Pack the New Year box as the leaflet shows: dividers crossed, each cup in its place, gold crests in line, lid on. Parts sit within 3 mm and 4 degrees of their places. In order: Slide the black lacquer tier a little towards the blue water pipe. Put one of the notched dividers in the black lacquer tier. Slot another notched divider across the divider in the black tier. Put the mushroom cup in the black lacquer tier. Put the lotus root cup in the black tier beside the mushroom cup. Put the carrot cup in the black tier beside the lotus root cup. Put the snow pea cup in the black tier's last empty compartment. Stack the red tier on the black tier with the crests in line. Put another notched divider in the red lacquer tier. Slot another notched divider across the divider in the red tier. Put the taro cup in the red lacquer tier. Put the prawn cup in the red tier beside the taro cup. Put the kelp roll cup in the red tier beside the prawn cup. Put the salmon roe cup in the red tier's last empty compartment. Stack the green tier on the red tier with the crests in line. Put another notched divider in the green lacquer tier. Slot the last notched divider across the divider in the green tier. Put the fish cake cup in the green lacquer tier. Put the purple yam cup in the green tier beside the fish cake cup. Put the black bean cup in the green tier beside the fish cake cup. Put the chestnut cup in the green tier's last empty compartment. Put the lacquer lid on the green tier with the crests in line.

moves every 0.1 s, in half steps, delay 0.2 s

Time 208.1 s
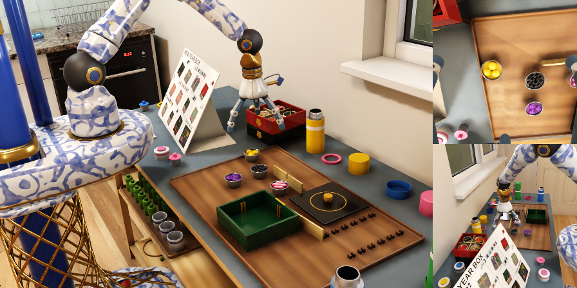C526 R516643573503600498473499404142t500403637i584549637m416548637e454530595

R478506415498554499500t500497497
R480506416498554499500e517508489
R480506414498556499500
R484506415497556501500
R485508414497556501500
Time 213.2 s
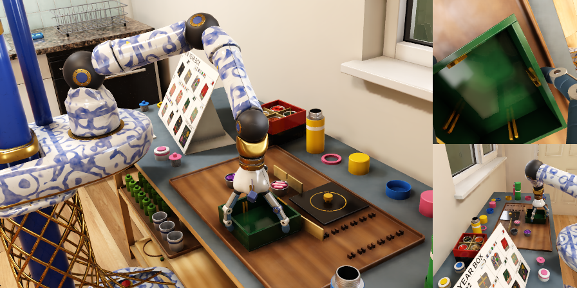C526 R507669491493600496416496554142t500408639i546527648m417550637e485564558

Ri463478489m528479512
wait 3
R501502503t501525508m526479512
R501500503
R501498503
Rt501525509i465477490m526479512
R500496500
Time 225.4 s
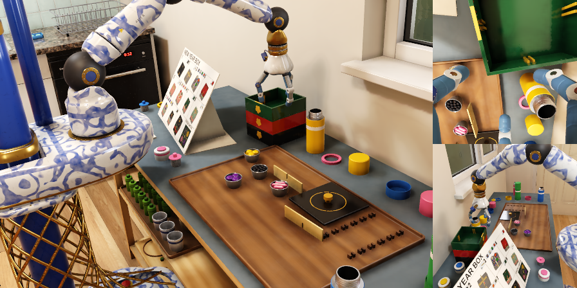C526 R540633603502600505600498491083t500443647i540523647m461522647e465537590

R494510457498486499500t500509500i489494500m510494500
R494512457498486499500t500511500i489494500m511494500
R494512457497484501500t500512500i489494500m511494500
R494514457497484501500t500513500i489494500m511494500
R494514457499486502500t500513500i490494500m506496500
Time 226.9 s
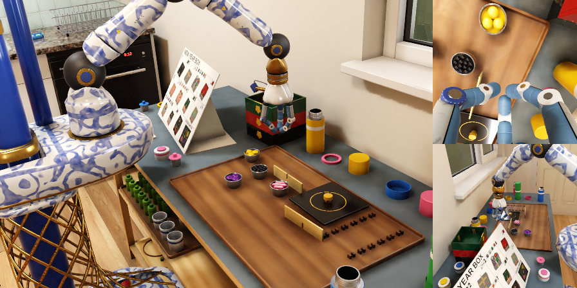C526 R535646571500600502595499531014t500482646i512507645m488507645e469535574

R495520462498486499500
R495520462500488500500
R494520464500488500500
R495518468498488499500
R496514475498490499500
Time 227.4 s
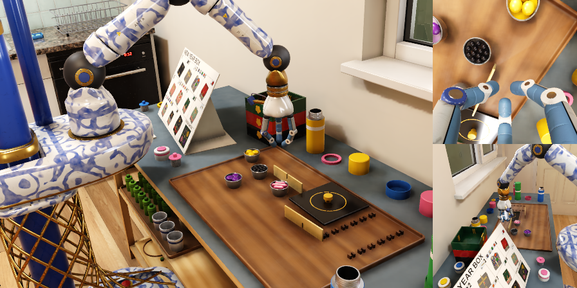C526 R533652560500600501591500542018t500483647i514509646m486509647e472536568

R497510480500494500500
R497508484500496500500
R499504491
hold
hold
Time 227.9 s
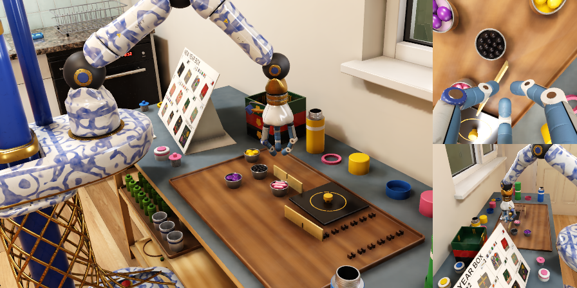C526 R532655556500600500588500548018t500483647i514509646m486509647e473537566

hold
R504518489
R509536480
R511546476
R508544484
R504542489
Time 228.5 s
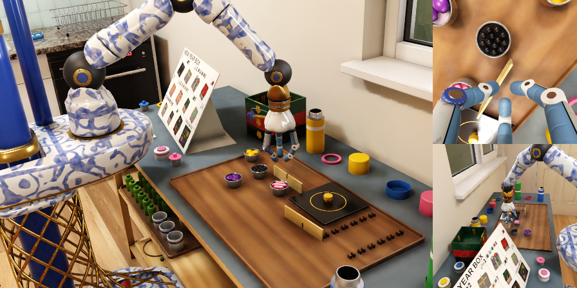C526 R534661552500600500588500547018t500483647i514509646m486509647e476542563

R501538496
R500528500
R500518500
R500508500
hold
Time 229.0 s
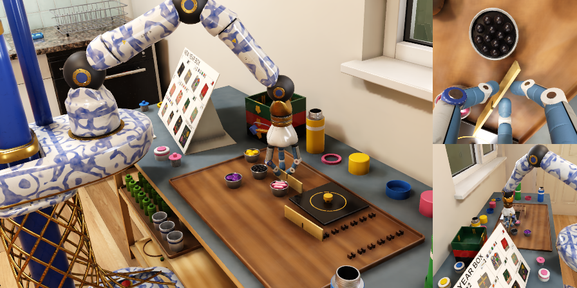C526 R535669551500600500588500547018t500483647i514509646m486509647e479548562

R498500499
Rt500503500i498499500m502498500
Rt500505500i496497500m504497500
Rt500505500m504497500
Rt500505500i496497500m505498500
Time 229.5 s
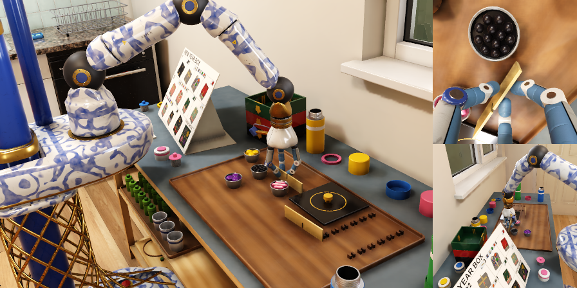C526 R534670551500600500588500547012t500486647i512507647m488507647e479548562

Rt500505500i496498500m505498500
Rt500500499i495497500m503498500
Rt500499499i495497499m500499499
Ri494496499
Rt500514494i488492492m514491491
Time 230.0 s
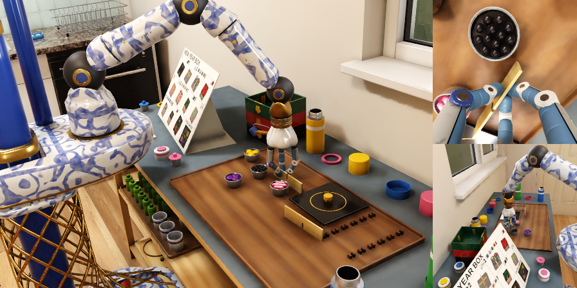C526 R534670551500600500588500547005t500487647i507505647m491506647e479548562

Rt500525486i478486481m527484480
Rt500531479i470481469m534480469
Rt500529480m532481470
Rt500528481
R500492500
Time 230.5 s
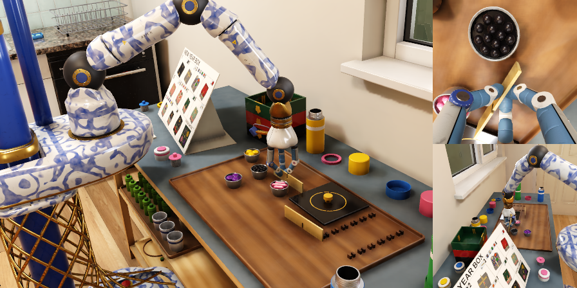C526 R534670551500600500588500547000t500490646i505504646m495504645e479548562

R500482500
R500470500
R500460500
R500456500
R500458500
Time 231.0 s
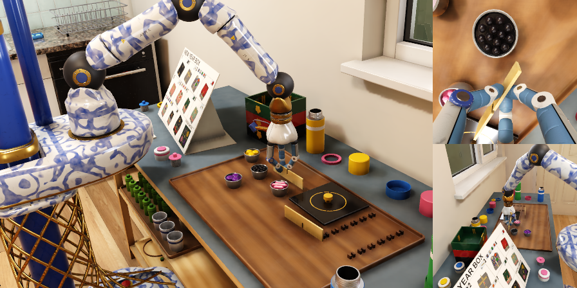C526 R534663551500600500588500548000t500490646i505504646m495504645e477544562

R500474500
hold
hold
hold
hold
R500478523
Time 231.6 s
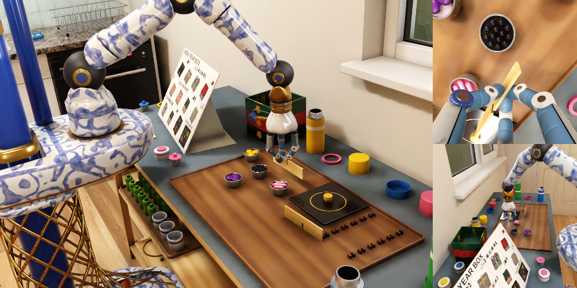C526 R534658551500600500588500547000t500490646i505504646m495504645e475541562

R501454549
R502436571498498499500
R500432581
R502432588499498502500
R503436592e470480549
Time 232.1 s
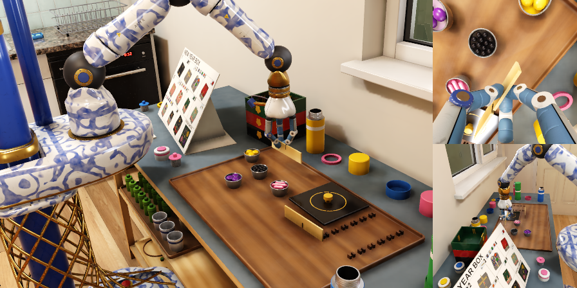C526 R535645566501600499588500548000t500490646i505504646m495504645e470535570

R502442594
R500446600500498500500
R500454600
R503460603500498500500
R502468605
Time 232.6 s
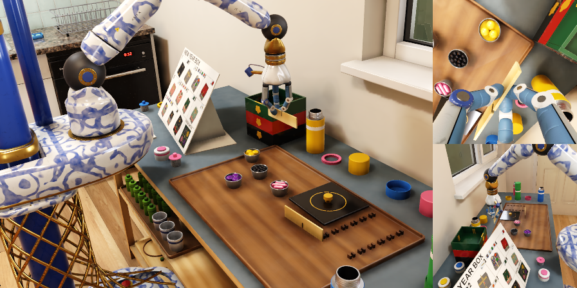C526 R535631592500600499587501549000t500491646i505504646m495504645e463531582

R501476607
R500486611500498500500
R503496610
R502510611500498500500
R501520607
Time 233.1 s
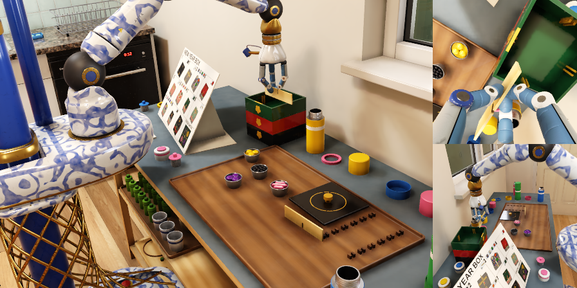C526 R536627620500600498586501551000t500491646i505504646m495504645e463538593

R501524590
R501522566503498499500
R502514537
R500506513
R500500500
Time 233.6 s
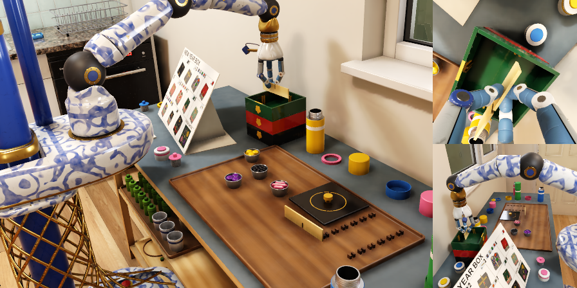C526 R536632638500600498586501552000t500491646i505504646m495504645e466551602

hold
R501500498
R499508497493500495500
R499514496488500491500
R499516497
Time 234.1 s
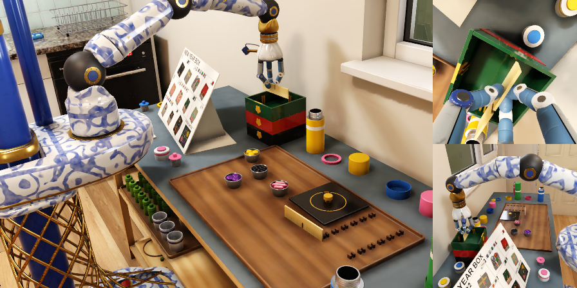C526 R536632638501600497586501552000t500491646i505504646m495504645e465551603

R498514499
R497510503
R495504507502500501500
R499504504507500505500
R501506496510500508500
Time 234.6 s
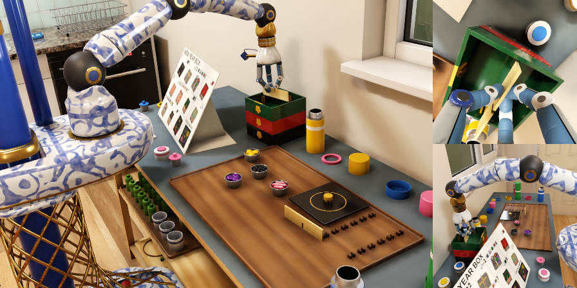C526 R535636638503600494586500552000t500491646i505504646m495504645e464552605

R501506496509500505500
hold
R500498500
hold
hold
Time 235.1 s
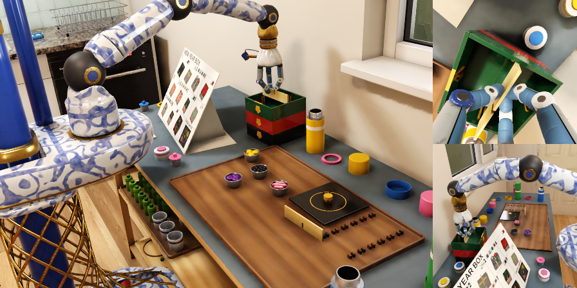C526 R535637638500600499586500552000t500491646i505504646m495504645e466552602

R500502500499500502500
R500506500
R502512501
R500516500
R500512500
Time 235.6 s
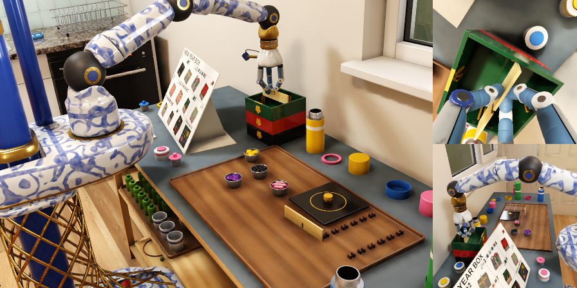C526 R535638638499600499586501552000t500491646i505504646m495504645e466553602

hold
hold
hold
R500512500
R500522500
R500530500
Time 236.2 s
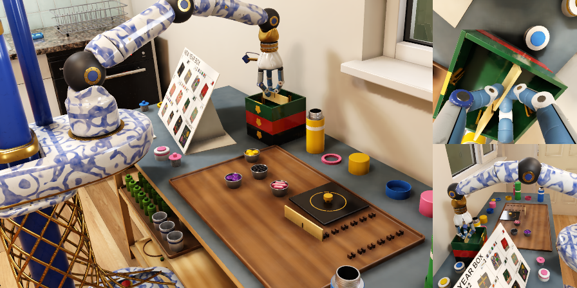C526 R535640638499600499586501552000t500491646i505504646m495504645e467554603

R500526500
R498516499
hold
hold
hold
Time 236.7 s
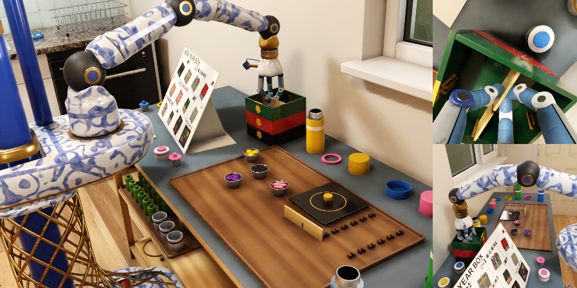C526 R535646638499600499586501552000t500491646i505504646m495504645e467556603

R502500501t500522487i476485479m524485480
Rt500508496i491494494m509494494
R500500500t500499500i501500500m499500500
Rt500499500i501500500m499501500
Rt500499499i501501499m499501499
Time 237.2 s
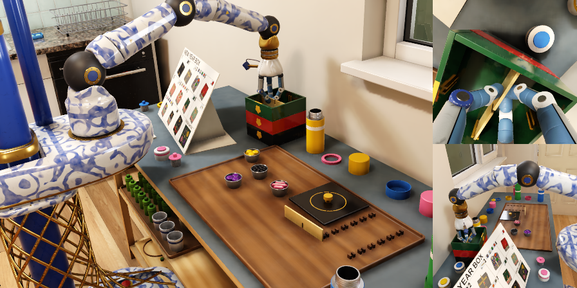C526 R535645638499600499586501552003t500488647i506505647m494505646e467557603

Rt500499499i501501499m499500499
Rt500496500i505502500m496502500
Rt500495500i506502500m495502501
Rt500497500m495501501
Rt500499500
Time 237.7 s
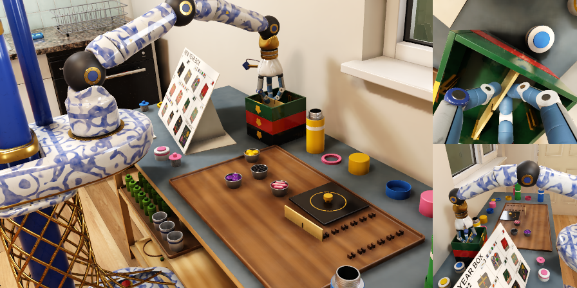C526 R535645638499600499586501552013t500483646i511507646m489508646e467556603

R500498500t500501501i502501501m498500501
R500492500t500501500
R500482500
R500466500
R498454499
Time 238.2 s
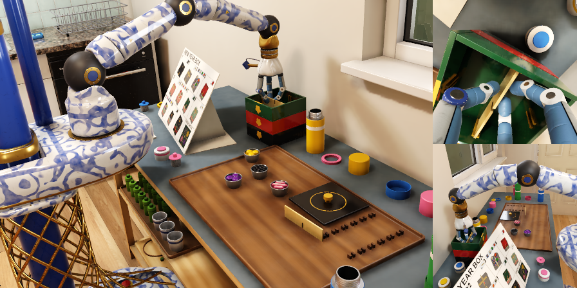C526 R535644638499600499586501552016t500484647i514508647m486508647e467556603

R498448499
R500452500
R500470500
R501488498
hold
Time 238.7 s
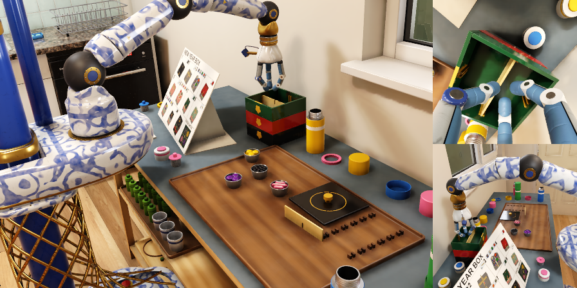C526 R535633638499600499586501552016t500484646i514508647m486508647e466551602

hold
hold
hold
R498500470t500499500i501500500m499501500
R500500436
R499498408e490450469
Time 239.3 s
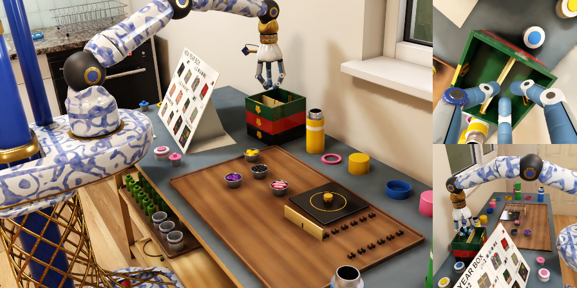C526 R535633634499600499586501552017t500484646i514508647m486508647e465549601

R500498396
R497498390
R498500389498498499500
R500506389
R499512391499498502500
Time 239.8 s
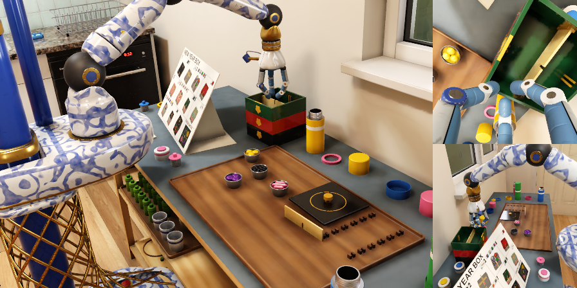C526 R535633610500600499585501552018t500483646i515508647m486509647e463537590

R500516396
R499520393
R499522393
R499522393500498500500
R498522395
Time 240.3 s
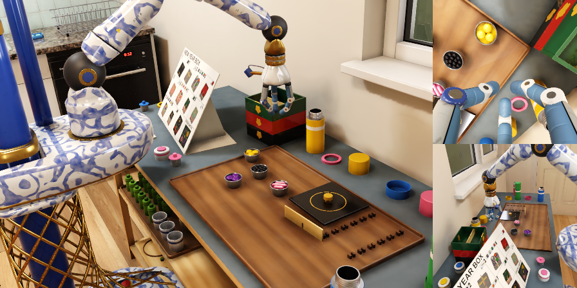C526 R535637581499600499585501553018t500483646i515508647m486509647e466532578

R499522393
R499522393
R499522393498498499500
R500522396
R500522396
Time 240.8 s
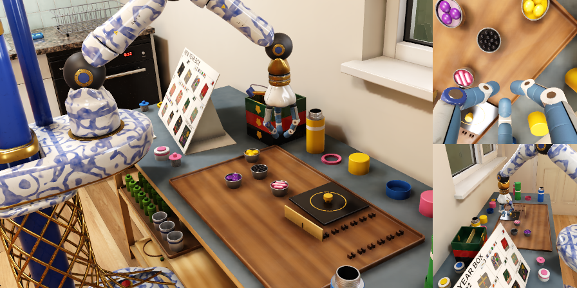C526 R534644551500600499584501554018t500483646i515508647m486509647e469533564

R500522396
R499522393500498500500e515520448
R499522393e514524445
R499522393e512528443
R499522393e509530440
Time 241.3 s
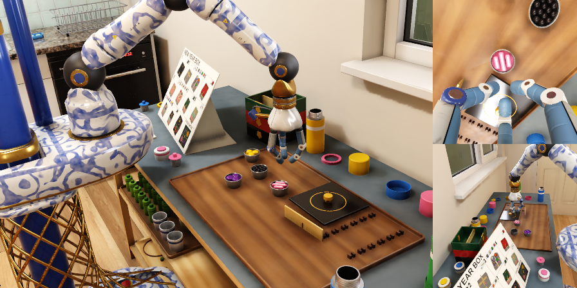C526 R534649526499600500583501555018t500483646i515508647m486509647e473538550

R499522397e509532441
R498518412501498498500e506530449
R499514432e504526461
R498506463e501514479
R500502487e500504494
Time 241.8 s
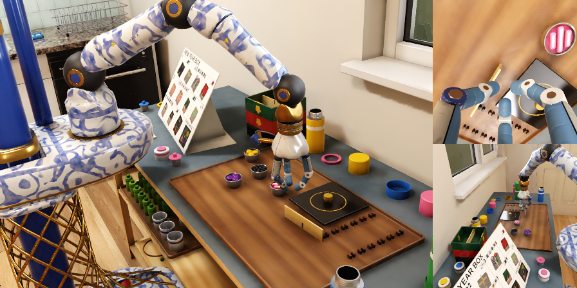C526 R534654502500600501583500556018t500483646i515508647m486509647e475546535

Re500498500
hold
R500504500
R505526493500502500500
R511548487
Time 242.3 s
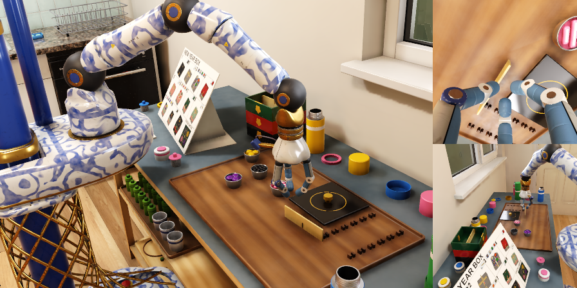C526 R534655500500600500583500556018t500483646i515508647m486509647e476547534

R511560487500502500500
R505554491
R501542496498502499500
R501530498
R500514500
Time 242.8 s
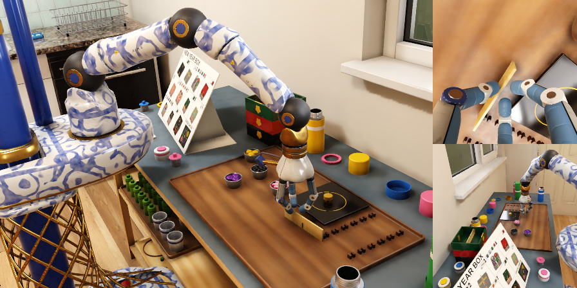C526 R536668497500600500584500554018t500483646i515508647m485509647e479557531

hold
hold
hold
R500500500t500505500i495497500m505497500
hold
Rt500505500i495497499
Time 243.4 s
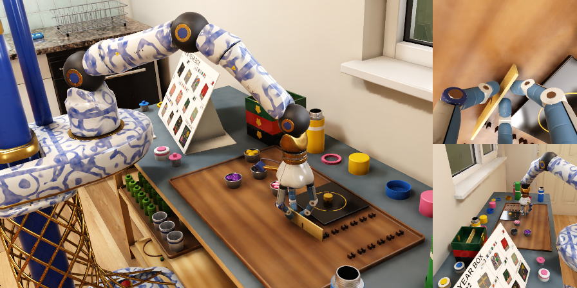C526 R536670497500600500584500554016t500484646i514508647m486508647e480558531

Rt500505500i495497499m505497499
Rt500499500i495497500m505497500
Rt500499500i500499500m505497500
Ri501500499m505496499
Rt500514493i487492491m512492491
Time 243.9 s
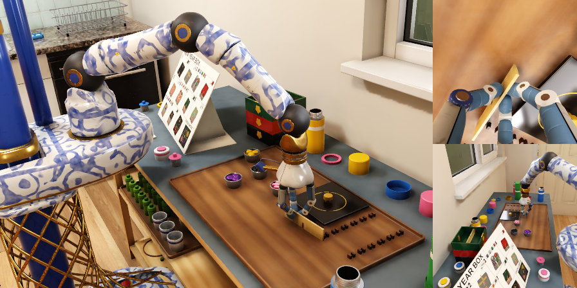C526 R536670497500600500584500554005t500487647i508505647m492505647e480558531

Rt500524487i474485480m524485479
Rt500530480i466481469m531481468
Rt500528481i468481470
hold
R500496500i469481471
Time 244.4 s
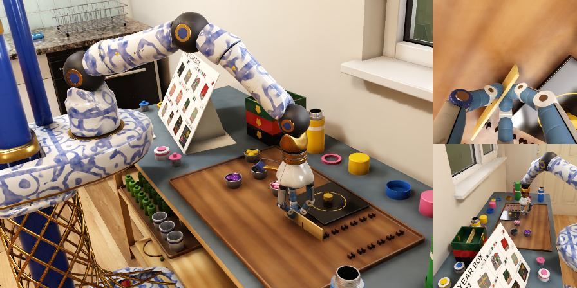C526 R536670497500600500584500554000t500490646i505504645m496504646e480558531

R500488500
R500476500
R500464500
R500456500
R499456502
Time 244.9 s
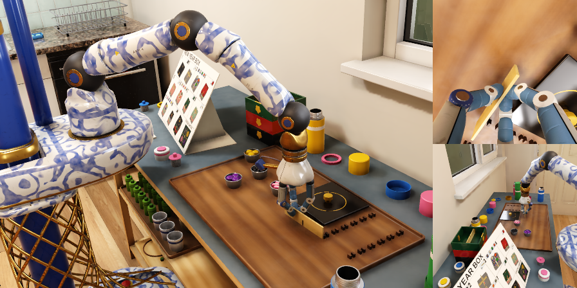C526 R536666497500600500584500554000t500490646i505504645m496504646e479555532

R500466500
R500484500
hold
R500500500
hold
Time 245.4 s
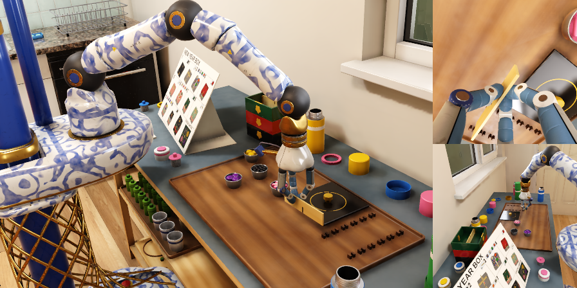C526 R536658497500600500584500554000t500490646i505504645m496504646e477551533

R498494516500494500500
R498486546500484500500
R497478580500474500500
R497470601500466500500
R496468609499462502500
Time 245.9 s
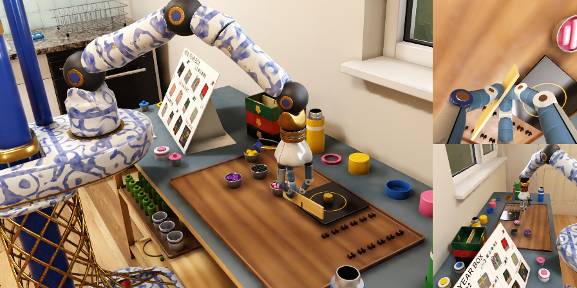C526 R536656506500600500578500563000t500490646i505504645m496504646e476546537

R498468612499462502500
R496468611499462502500
R497466614500462500500
R498466612500462500500
R496468611500462500500
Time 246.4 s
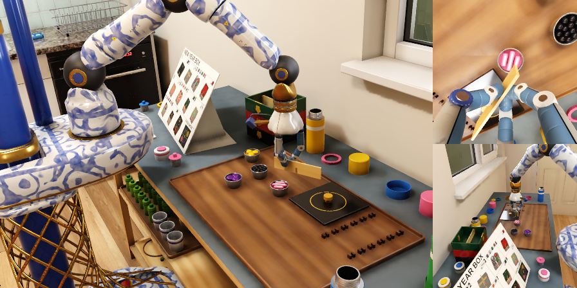C526 R535647538501600499549501587000t500490646i505504645m496504646e471535551

R496468611499462502500
R496466611499462502500
R496466609500464500500
R496466611502462501500e483488547
R496466611502462501500e484492545
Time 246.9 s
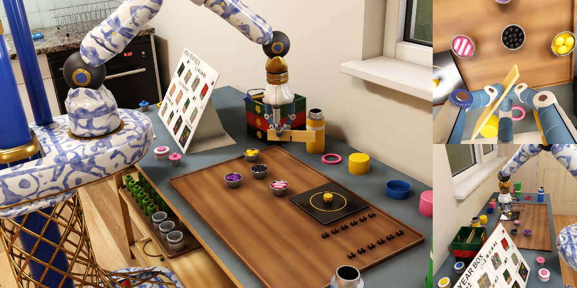C526 R533639564501600498520502598000t500490646i505504645m496504646e466529563

R496466609500464500500
R496464609500462500500
R496464609500462500500
R498470612500462500500
R497478614500462500500
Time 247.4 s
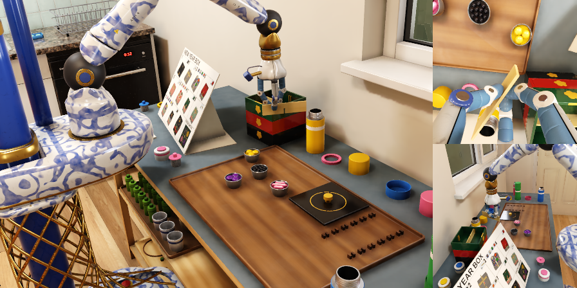C526 R532629596502600498482502598000t500490646i505504645m496504646e463528574

R496492616500462500500
R495508613500462500500
R495520600501466498500
R497526580503472499500
R499522551503482499500
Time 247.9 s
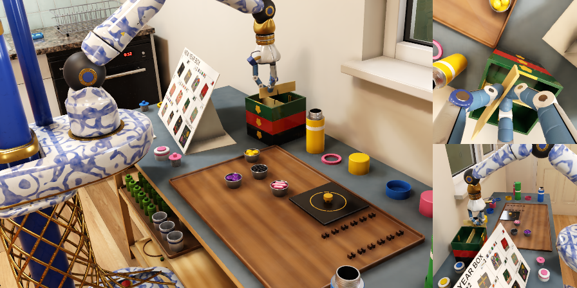C526 R531630625502600499451502587000t500490646i505504645m496504646e465535586

R501512522
hold
hold
hold
R499506496506500494500
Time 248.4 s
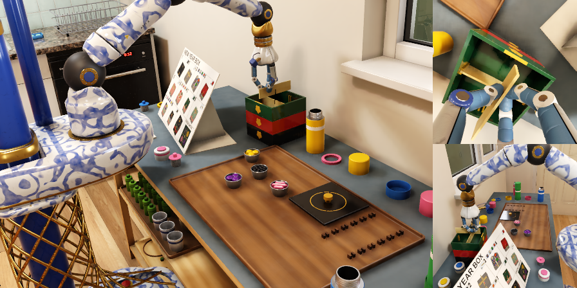C526 R531632629503600500446502584000t500490646i505504645m496504646e466539589

R498512493510500489500
R498514493
R499514497503500497500
R497512497500500500500
R493506495499500502500
